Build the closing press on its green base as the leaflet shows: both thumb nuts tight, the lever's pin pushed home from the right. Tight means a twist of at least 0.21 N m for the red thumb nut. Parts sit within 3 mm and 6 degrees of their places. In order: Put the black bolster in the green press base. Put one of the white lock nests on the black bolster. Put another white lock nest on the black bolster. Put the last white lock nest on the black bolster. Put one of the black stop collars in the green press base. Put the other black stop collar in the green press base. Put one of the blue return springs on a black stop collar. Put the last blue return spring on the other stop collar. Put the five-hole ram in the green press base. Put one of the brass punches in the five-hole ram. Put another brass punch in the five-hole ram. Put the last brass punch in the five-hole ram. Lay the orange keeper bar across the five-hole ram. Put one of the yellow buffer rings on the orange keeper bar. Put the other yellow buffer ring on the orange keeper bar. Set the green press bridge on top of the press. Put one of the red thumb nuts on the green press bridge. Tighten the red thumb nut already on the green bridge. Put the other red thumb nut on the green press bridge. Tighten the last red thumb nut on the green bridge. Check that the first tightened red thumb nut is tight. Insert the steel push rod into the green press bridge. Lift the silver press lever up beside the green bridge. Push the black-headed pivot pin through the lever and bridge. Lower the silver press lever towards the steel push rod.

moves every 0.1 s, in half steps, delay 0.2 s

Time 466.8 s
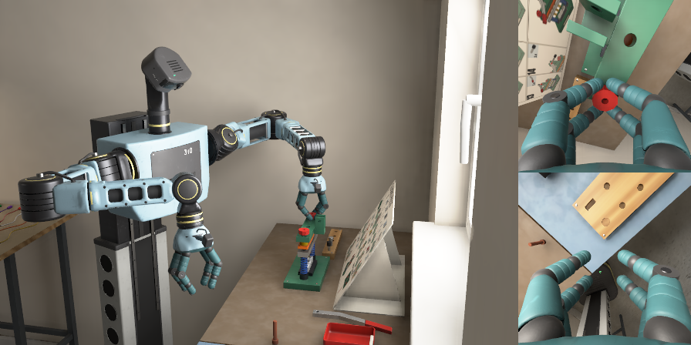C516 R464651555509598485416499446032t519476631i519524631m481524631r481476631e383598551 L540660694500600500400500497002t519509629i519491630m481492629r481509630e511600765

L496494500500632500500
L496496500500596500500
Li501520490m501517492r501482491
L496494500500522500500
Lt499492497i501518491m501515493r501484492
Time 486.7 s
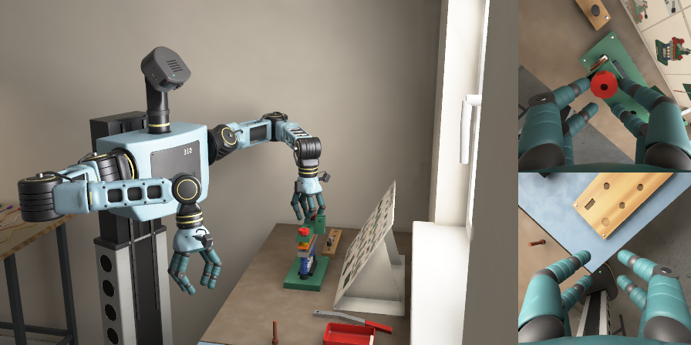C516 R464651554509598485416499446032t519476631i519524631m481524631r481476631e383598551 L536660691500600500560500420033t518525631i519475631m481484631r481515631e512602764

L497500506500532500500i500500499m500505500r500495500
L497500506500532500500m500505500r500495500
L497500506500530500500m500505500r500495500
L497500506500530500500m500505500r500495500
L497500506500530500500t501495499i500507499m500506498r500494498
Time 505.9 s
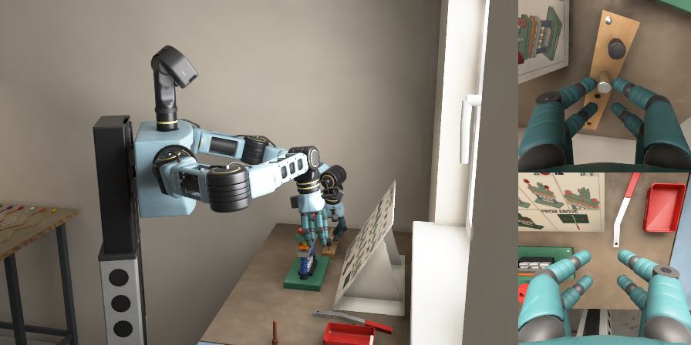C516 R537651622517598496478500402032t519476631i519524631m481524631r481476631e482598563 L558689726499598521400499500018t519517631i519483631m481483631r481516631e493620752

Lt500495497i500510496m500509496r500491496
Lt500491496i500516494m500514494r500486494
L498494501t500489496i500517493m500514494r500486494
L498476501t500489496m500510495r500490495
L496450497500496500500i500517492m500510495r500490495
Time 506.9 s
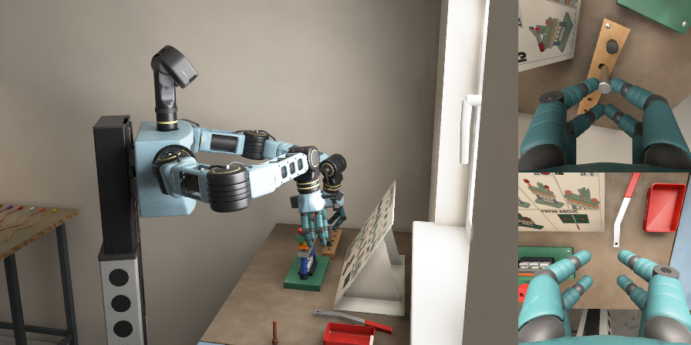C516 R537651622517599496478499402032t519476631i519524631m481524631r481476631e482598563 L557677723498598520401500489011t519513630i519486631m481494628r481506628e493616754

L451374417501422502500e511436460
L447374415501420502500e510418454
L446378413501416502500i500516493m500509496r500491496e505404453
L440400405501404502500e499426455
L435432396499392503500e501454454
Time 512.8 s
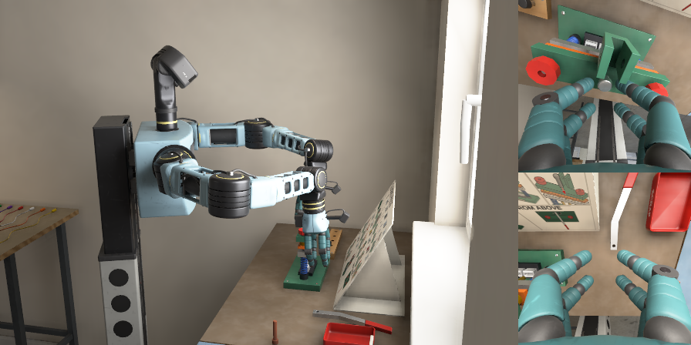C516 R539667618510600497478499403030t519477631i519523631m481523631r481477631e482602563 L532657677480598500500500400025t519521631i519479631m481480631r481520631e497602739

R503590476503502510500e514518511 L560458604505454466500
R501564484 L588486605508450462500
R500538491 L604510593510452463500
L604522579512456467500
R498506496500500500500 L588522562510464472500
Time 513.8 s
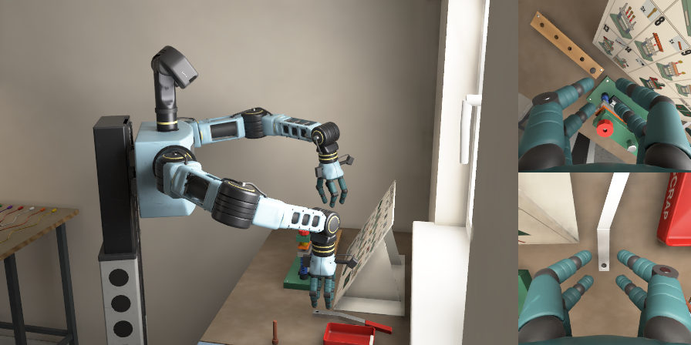C516 R540691611500600500476500403030t519477631i519523631m481523631r481477631e485608565 L558651704514599508545500411025t519521631i519479631m481480631r481520631e494596753

hold
hold
R499522503
R497544504500498500500
R497554504
R496548502
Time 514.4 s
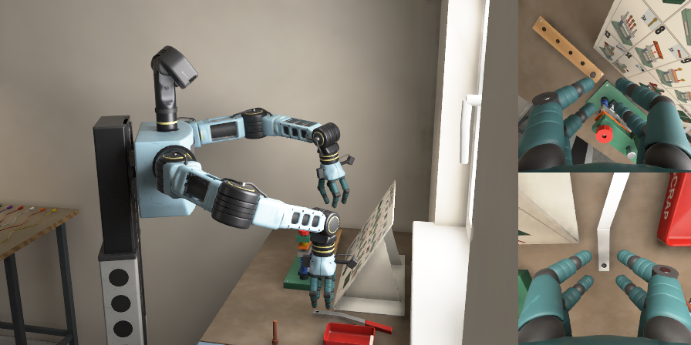C516 R540692611500600500476500403030t519477631i519523631m481523631r481477631e485608566 L559651705515598508546500411025t519521631i519479631m481480631r481520631e494597753

R496530502
R498516501
R498504501
hold
hold
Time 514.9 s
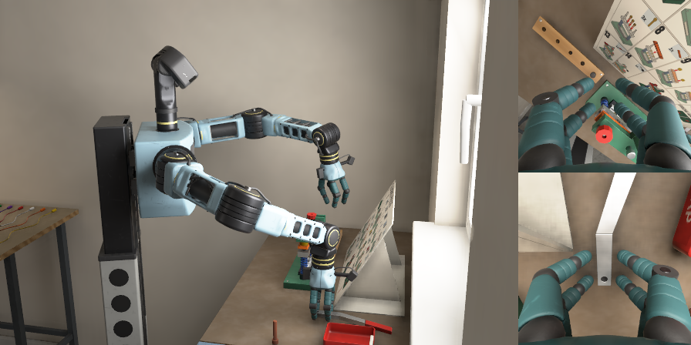C516 R540700612500600500477500403030t519477631i519523631m481523631r481477631e487611567 L559651705515598508546500411025t519521631i519479631m481480631r481520631e494596753

Rt500506500i500493500m500494500r500506500 Lt500503501i500498500m500497501r500503500
Rt500506498i500493498m500494498r500506498
Rt500515495i500478492m500479492r500521492 Lt500502500i500498500
Rt500522490i500466483m500467483r500533483 Lm500498500r500501500
Rt500522489i500467480m500467481r500533481
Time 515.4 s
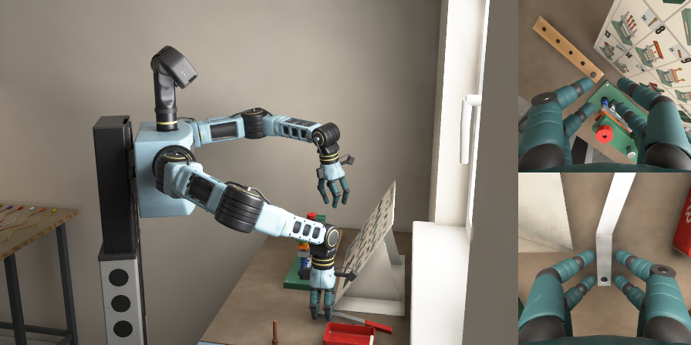C516 R540700611500600500477500403016t519484630i519516630m481516629r481484629e487611568 L559651705515598508546500411029t519523631i519478631m481478631r481523631e494597753

Rt500520490i500469482m500470483r500531482
R496492502i500470482
R495470503498502501500
R491438505492508502500 L496494502
R476402510475530508500 L496474500500504500500
R459374517459552517500 L490446494500512500500
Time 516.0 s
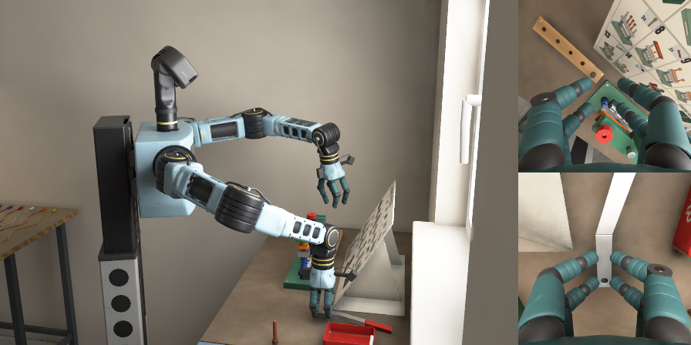C516 R540698612500600500476499403012t519486629i519514629m481514629r481486629e486610567 L559651705515598508546500411029t519523631i519477631m481477631r481523631e494596753

R449358524446570526500e550454544 L476418476498534501500e500482496
R445352528441580535500e563452562 L460398458498558501500e494454497
R444360540442582541500e574454581 L446388440498582501500
R446372557446580548500e574450595 L438384428500596500500
R450390578452580556500e574444613 L432382420501604502500
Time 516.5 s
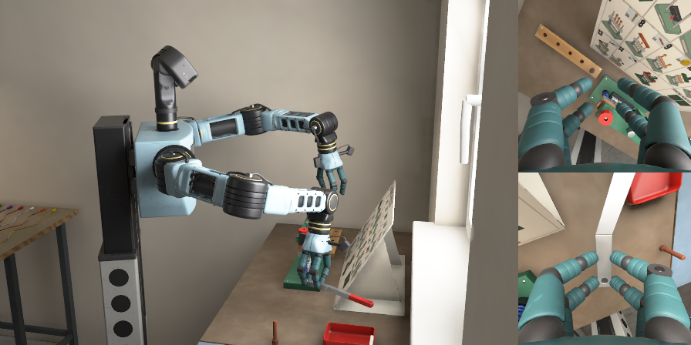C516 R531673615480595476443468424012t519486629i519513629m481514629r481486629e494602574 L556638700517599505527500404029t519523631i519477631m481477631r481523631e493590753

R455404595459580560500e567448621 L429382420501606502500
R460418615467580562500e559476618 L424386418499610503500
R461430628474580563500e547492609 L417394417499614503500
R460436636482580566500e536506592 L402408415499618503500
R458440637490580568500e526516568 L389428416501622502500
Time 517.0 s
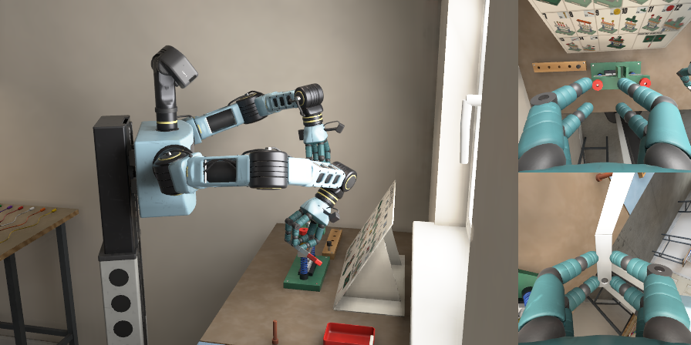C516 R522654629437573474434431470011t518486629i519513629m481514629r481486629e505594591 L544617685516599495464501407029t519523631i519477631m481477631r481523631e492582749

R458442637497582569500e514532531 L374454421501622502500
R460444636506582569500e504542500 L364474424501620502500
R461446628512578566500 L359490427501618502500e498488470
R464448618518572561500 L356498430501616502500e497488463
R471456596517560550500 L354502431501614502500
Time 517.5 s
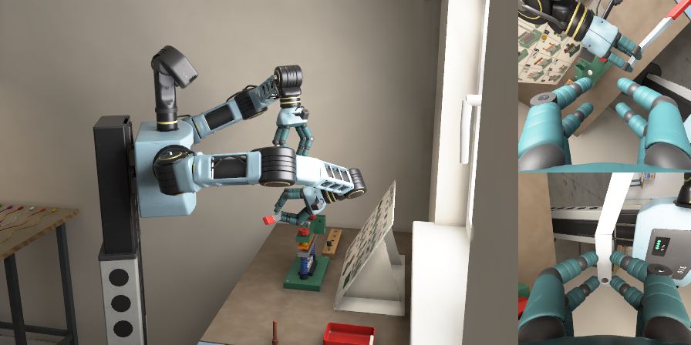C516 R512641660407530519470405505011t518486629i519513629m481514629r481486629e509598601 L519603667505599486404501472029t519523631i519477631m481477631r481523631e491577740

R477466573515546537500 L360510435501608502500e498496447
R486478543509530522500 L384530445501588502500e498498456
L413552457501564502500e501506468
L445562472499538503500
L469558484499520503500
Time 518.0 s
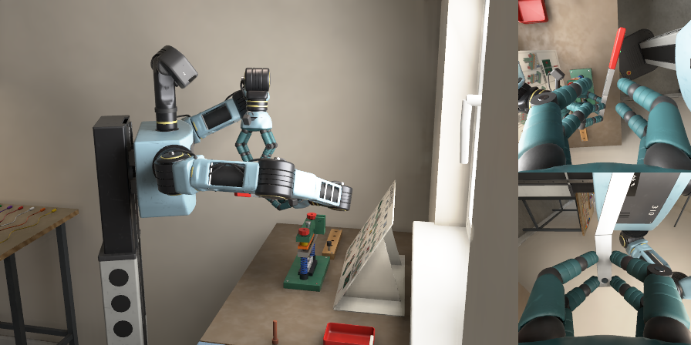C516 R507633676414502550497400501011t518486629i519513629m481514629r481486629e508602596 L494605654496599487408501538029t519523631i519477631m481477631r481523631e490575733

R498500505499502503500 L486540494
Rt500519491m500469482r500530483
hold
hold
hold
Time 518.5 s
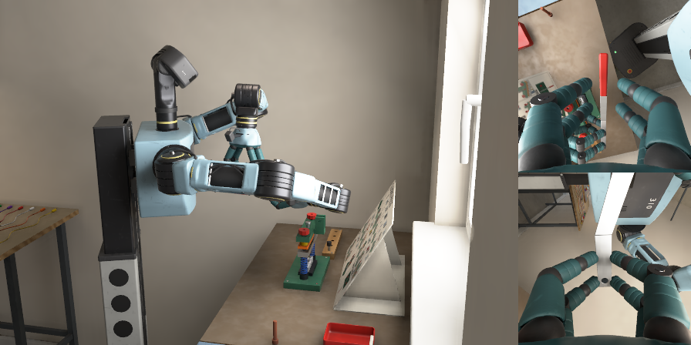C516 R507633677415500553500400500011t518486629i519513629m481514629r481486629e507603595 L488614650493599488416500554029t519523631i519477631m481477631r481523631e491578731

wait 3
R496500502
hold
hold
R496498502 L496516497502500499500
L496530493504500498500
L496540493
L496538493504500498500
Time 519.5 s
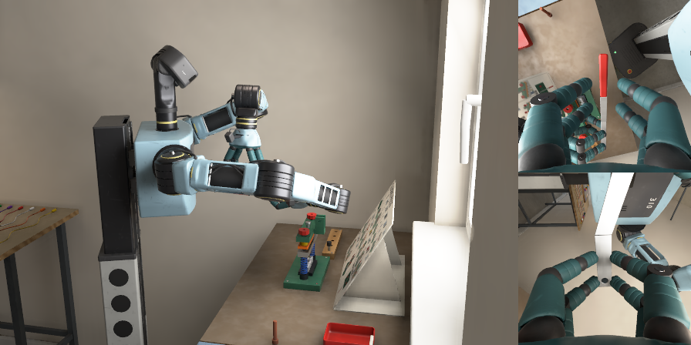C516 R507633677415500553500400500012t518486629i519513629m481514629r481486629e507603595 L488615650492599488416500554029t519523631i519477631m481477631r481523631e491579731

L495536496
L495530498
L496520500
hold
hold
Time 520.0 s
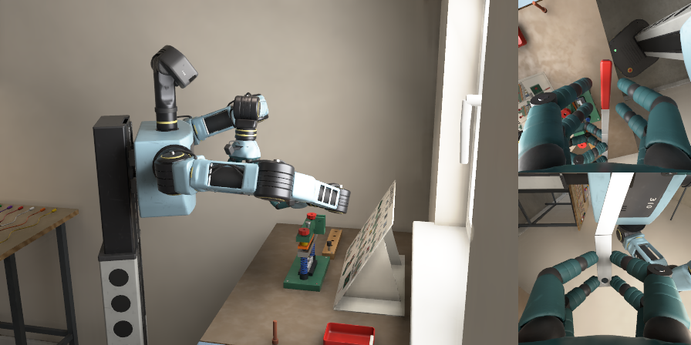C516 R507633677416500553500400500012t518486629i519513629m481514629r481486629e507603595 L487623649493599491416499554029t519523631i519477631m481477631r481523631e492581729

hold
hold
Lt500496500i500505500m500505500r500494500
hold
Lt500496500i500505500m500505500
Lt500496500i500505500m500505500r500494500
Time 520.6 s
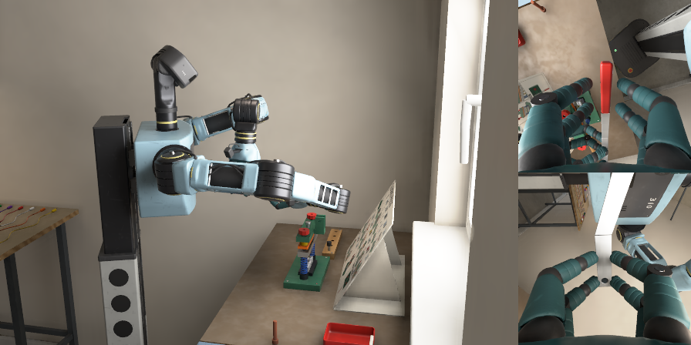C516 R507633677415500553500400500012t518486629i519513629m481514629r481486629e507603595 L487624649493599491416499554026t519521631i519479631m481478631r481521631e492582729

Lt500496500i500505500m500505500r500494500
Lt500496500i500505500m500505500
Lt500496500i500505500m500505500r500494500
Lt500496500i500505500m500505500
Lt500496500i500501500m500504500r500499499
